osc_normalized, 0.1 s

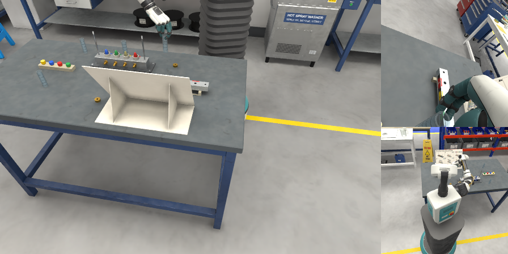R 503 -468 1067, -1 3 -100, 71 70 2, 18, tips 15 30 124, 24 64 125, 6 63 125, -10 43 56, -22 42 51. Base. Camera 1728 -549 1663, -69 12 -71, 17 99 1

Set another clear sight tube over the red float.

[-0.024, -0.143, 0.000, 0.004, 0.001, -0.055, 0.93, 0.000, 0.000, 0.000, 0.000, 0.000, 0.000, 0.000, 0.000, 0.000, 0.000, 0.000, 0.000, 0.000, 0.000, 0.000, 0.000, 0.000, 0.000]
